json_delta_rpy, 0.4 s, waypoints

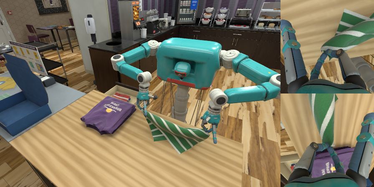R 449 -139 964, 16 2 -99, 64 -76 9, 0, tips 0 -4 121, 96 0 108, 0 9 122, -95 0 110. L 434 268 955, 11 0 -99, 49 -87 5, 0, tips 0 4 122, 95 0 109, 0 -9 122, -96 0 108. Base. Camera 1112 254 1590, -71 -44 -55, -51 86 -2

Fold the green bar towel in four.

{"right": {"position": {"x": -30.4, "y": -1.2, "z": -24.2}, "rotation": {"roll": 0.1, "pitch": 1.2, "yaw": 1.3}, "thumb": {"thumb_x": 0.0, "thumb_y": 4.9, "thumb_z": -2.2}, "index": {"index_x": -0.1, "index_y": 0.0, "index_z": 0.8}, "middle": {"middle_x": 0.0, "middle_y": -9.6, "middle_z": -5.0}, "ring": {"ring_x": -1.6, "ring_y": 0.0, "ring_z": -1.0}}, "left": {"position": {"x": -33.4, "y": -1.2, "z": -31.5}, "rotation": {"roll": -0.3, "pitch": 1.8, "yaw": 1.9}, "thumb": {"thumb_x": 0.0, "thumb_y": -4.9, "thumb_z": -2.8}, "index": {"index_x": 1.5, "index_y": 0.0, "index_z": -1.5}, "middle": {"middle_x": 0.0, "middle_y": 9.1, "middle_z": -4.7}, "ring": {"ring_x": -0.1, "ring_y": 0.0, "ring_z": -0.1}}, "base": {"forward": -0.1, "left": 0.0, "turn_left": 0.0}}
